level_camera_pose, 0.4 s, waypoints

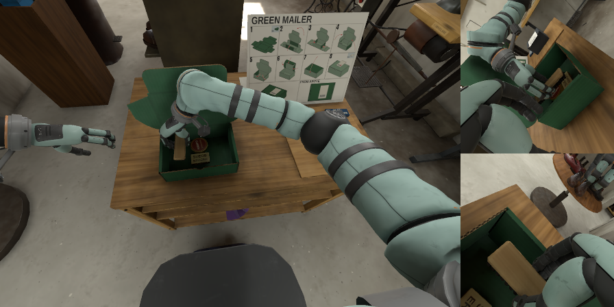R -136 457 283, 11 99 1, -98 11 -17, 25, tips 14 18 105, 17 56 106, 3 56 105. L -309 383 221, 14 96 23, -93 20 -30, 51, tips 12 -7 104, 18 -71 105, 4 -71 105. Base. Head -8 46. Camera 536, 3 87 49, 100 -4 0
R466614321511599501402511483025t500500500i500500500m500500500 L423596305514596523407520470051t500500500i500500500m500500500 B500500500 E500500

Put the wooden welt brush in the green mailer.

R466629321511599501402511484011t501513498i500491498m500497499 E501500
